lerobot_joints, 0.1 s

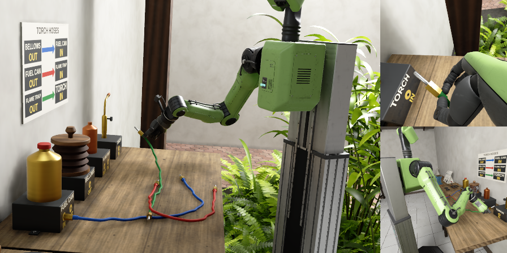R joints -8 42 120 -97 148, 431 -439 87, 68 -12 -72, -43 -86 -27, 1, tips 19 34 107, 20 55 109, 6 45 62, -10 43 55. Torso joints 729. Base. Camera 1048 1401 558, -40 -89 -21, -92 40 6
{"j1.pos": -8.0, "j2.pos": 41.7, "j3.pos": 119.9, "j4.pos": -97.1, "j5.pos": 147.5, "grip.pos": 1, "thumb_x.pos": 18.8, "thumb_y.pos": 33.7, "thumb_z.pos": 107.2, "index_x.pos": 19.7, "index_y.pos": 54.7, "index_z.pos": 109.0, "middle_x.pos": 6.3, "middle_y.pos": 45.3, "middle_z.pos": 62.3, "ring_x.pos": -10.0, "ring_y.pos": 42.8, "ring_z.pos": 55.4, "t1.pos": 729.0, "forward.pos": 0.0, "left.pos": 0.0, "turn_left.pos": 0.0}

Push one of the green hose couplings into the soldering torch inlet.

{"j1.pos": -8.2, "j2.pos": 42.1, "j3.pos": 120.1, "j4.pos": -96.8, "j5.pos": 147.4, "grip.pos": 0, "thumb_x.pos": 17.8, "thumb_y.pos": 42.7, "thumb_z.pos": 103.1, "index_x.pos": 20.1, "index_y.pos": 46.7, "index_z.pos": 103.9, "middle_x.pos": 6.3, "middle_y.pos": 45.0, "middle_z.pos": 62.7, "ring_x.pos": -10.0, "ring_y.pos": 42.4, "ring_z.pos": 55.4, "t1.pos": 729.1, "forward.pos": 0.0, "left.pos": 0.0, "turn_left.pos": 0.0}
